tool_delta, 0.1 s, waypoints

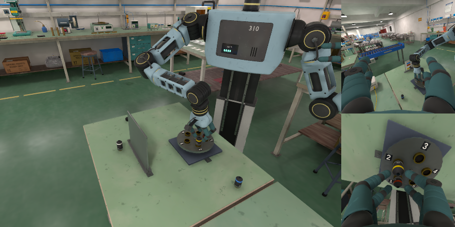R 143 501 671, 18 96 20, -74 -1 67, 28, tips 19 -22 131, 19 22 131, -19 21 130, -19 -21 131. L 452 120 513, -100 7 -2, -1 16 99, 112, tips 19 66 131, 19 -66 131, -19 -66 131, -19 66 131. Base. Camera 596, 1 51 86, 100 -2 0

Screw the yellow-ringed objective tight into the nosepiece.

R505512498475500410501t500500500i500500500m500500500r500500500 L500500500500500500500 B500500500
